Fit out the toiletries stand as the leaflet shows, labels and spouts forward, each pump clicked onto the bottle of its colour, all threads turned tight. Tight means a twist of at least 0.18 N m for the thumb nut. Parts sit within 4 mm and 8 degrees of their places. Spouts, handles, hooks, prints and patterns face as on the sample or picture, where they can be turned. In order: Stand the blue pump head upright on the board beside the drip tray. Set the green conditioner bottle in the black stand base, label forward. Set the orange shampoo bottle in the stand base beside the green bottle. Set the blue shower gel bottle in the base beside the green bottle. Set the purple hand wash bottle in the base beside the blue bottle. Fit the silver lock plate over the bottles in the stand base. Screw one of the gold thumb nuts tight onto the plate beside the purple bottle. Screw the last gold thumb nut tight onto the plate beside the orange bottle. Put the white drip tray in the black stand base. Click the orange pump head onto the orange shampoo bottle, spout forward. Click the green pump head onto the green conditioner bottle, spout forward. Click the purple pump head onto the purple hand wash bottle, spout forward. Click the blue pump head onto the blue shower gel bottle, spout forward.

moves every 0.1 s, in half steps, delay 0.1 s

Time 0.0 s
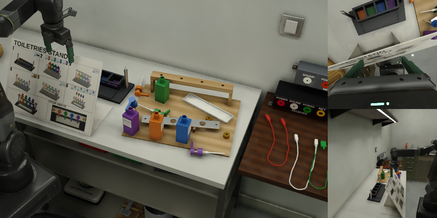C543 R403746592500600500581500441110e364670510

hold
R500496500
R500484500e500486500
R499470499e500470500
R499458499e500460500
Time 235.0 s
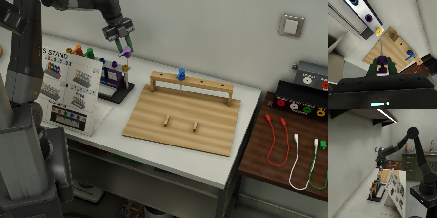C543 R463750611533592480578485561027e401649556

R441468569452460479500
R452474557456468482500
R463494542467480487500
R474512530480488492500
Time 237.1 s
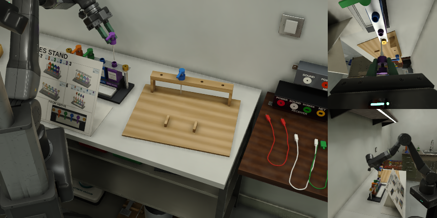C543 R450751626553576461558501581027e394660574

R498516494504504502500
R498522494503504501500
R498530497
R499536498
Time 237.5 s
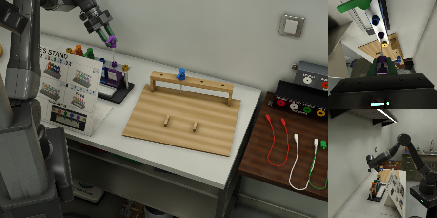C543 R450756626551577461560500580027e394661576

R499548498
R499558496
R498560497
R499554498500500500508
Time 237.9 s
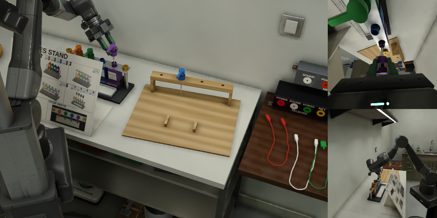C543 R450768626551577461560500580028e395666581

R498540497
R498526497
R498516497503500501508
R499514498
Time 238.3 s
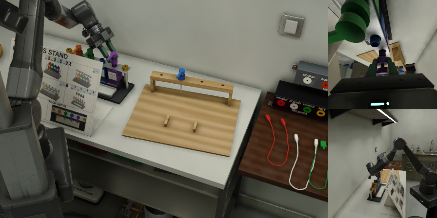C543 R450775626551577462560500580029e396669584

R499508498
R499504498
hold
hold
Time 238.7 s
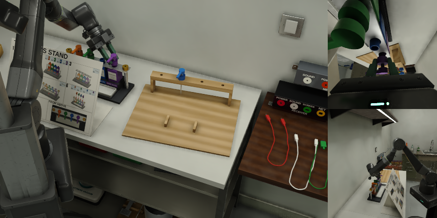C543 R450777626551577462560500580030e396669585

hold
R499500496500500500504
R501504497
R499506498
R499506498
R498506497
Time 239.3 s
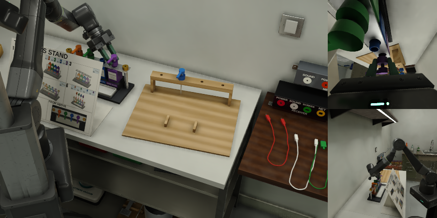C543 R450778626551577462560500580029e396670586

R498506497
R499506498
R499510496
R499512496
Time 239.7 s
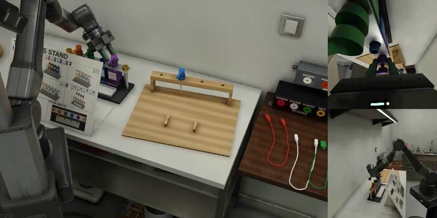C543 R450779626551577462560500580029e396671586

R499516496
R499518496
R501522494499500503500
R501526494
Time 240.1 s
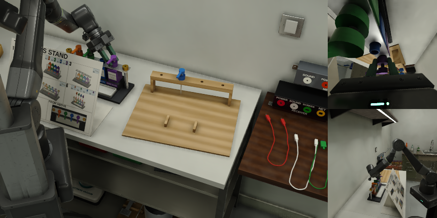C543 R450779626552576462560499580029e396671587

R501528494
R501500497501500502500
hold
hold
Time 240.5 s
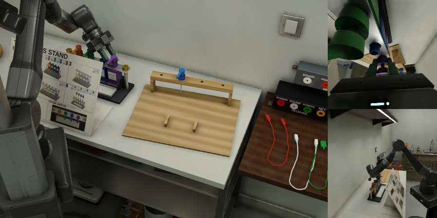C543 R450779626552576462560499580029e396671587

hold
hold
hold
R500496493499500503500
R500494493
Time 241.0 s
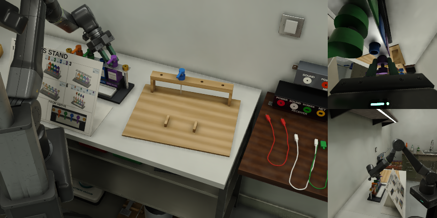C543 R450779626551577462560500580029e396671586

R499494496
R498494497
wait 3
R498498497500500500500
hold
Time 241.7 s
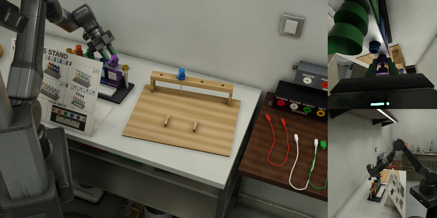C543 R450779626551577462560500580029e396670586

hold
hold
R499498498500500500500
hold
hold
hold
R498498497500500500516
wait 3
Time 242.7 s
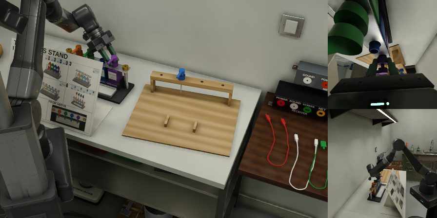C543 R450779626551577462560500580031e396670586

R499498498
hold
R497496499
R493488500
